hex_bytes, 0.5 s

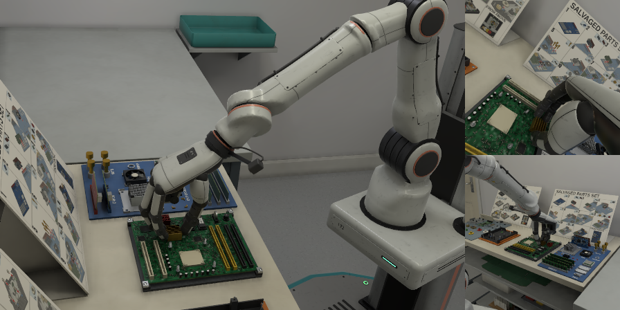R -44 751 991, -4 100 -1, -96 -4 -29, 26, tips 22 42 177, 34 89 178, 9 90 178, -14 57 94, -30 56 85. Base. Camera 791, 5 49 87, 99 -11 0

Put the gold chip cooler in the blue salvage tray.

800800800800800800EF982194B7787E17407C77FB74E7B68027F57AD80C80E7BA800800800
